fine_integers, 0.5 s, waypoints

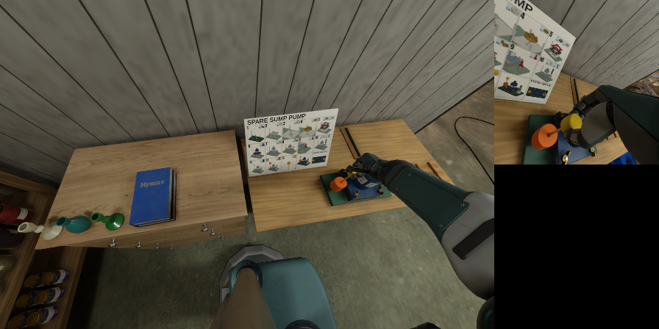R 394 458 1059, 2 0 -100, 59 81 1, 22, tips 15 27 124, 22 65 125, 5 63 124. Base. Head 83 62. Camera -54 235 1636, 6 47 -88, 99 -12 0
39445,45799,105894,9749,29670,55,2227,1496,2678,12410,2241,6502,12522,500,6307,12428,0,0,0,14507,10812

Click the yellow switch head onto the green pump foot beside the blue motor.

39527,45713,103731,9837,29721,-15,726,2025,6927,10406,1998,4187,11636,519,4409,11493,-8,0,2,14498,10811
